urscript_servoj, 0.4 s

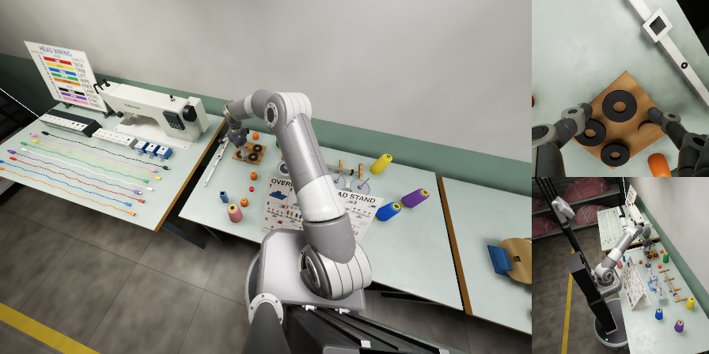R joints -21 61 19 70 -38 59 -4, 646 365 766, 3 1 -100, 84 54 3, 81, tips 0 -54 176, 30 124 157, 0 51 178, -30 123 158. Torso joints 714. Base. Camera 7 162 1568, 51 4 -86, 9 -100 0
servoj([-0.3637, 1.0686, 0.3387, 1.2205, -0.6638, 1.0344, -0.0729])
rq_move(119)
set_thumb([0.000, -0.054, 0.176])
set_index([0.030, 0.124, 0.157])
set_middle([0.000, 0.051, 0.178])
set_ring([-0.030, 0.123, 0.158])
set_torso([0.714])
set_base([0.000, 0.000, 0.0000])

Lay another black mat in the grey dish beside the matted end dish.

servoj([-0.3676, 1.0943, 0.3331, 1.2143, -0.6623, 1.0087, -0.0610])
rq_move(151)
set_thumb([0.000, -0.044, 0.176])
set_index([0.030, 0.124, 0.158])
set_middle([0.000, 0.039, 0.178])
set_ring([-0.030, 0.124, 0.158])
set_base([0.000, 0.000, 0.0001])
